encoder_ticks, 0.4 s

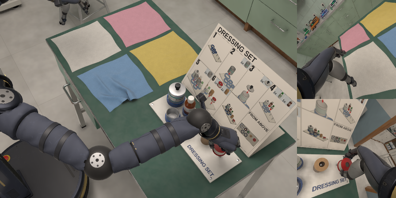R joints 67 67 -56 58 -121 63 -150, 600 -652 913, 0 1 -100, 79 -62 -1, 36, tips 16 18 125, 24 69 125, 6 70 126, -10 43 56, -22 42 51. L joints 66 45 -53 123 51 -100 60, 512 173 977, 0 0 -100, -100 0 0, 96, tips 15 12 123, 21 -106 124, 4 -106 125, -13 -107 122, -28 -104 102. Torso joints 629. Base. Camera 99 -890 1895, 35 46 -82, 79 -61 0
2814,2805,1406,2713,668,2769,341,36,16,18,125,24,69,125,6,70,126,-10,43,56,-22,42,51,2799,2560,1449,3444,2623,914,2732,96,15,12,123,21,-106,124,4,-106,125,-13,-107,122,-28,-104,102,629,0,0,2048

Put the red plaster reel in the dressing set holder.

2821,2768,1401,2653,658,2743,321,22,15,29,123,23,64,124,7,64,124,-10,43,56,-21,42,51,2799,2560,1449,3444,2623,913,2732,96,15,12,123,21,-106,124,4,-106,125,-13,-107,122,-28,-104,102,629,0,0,2048
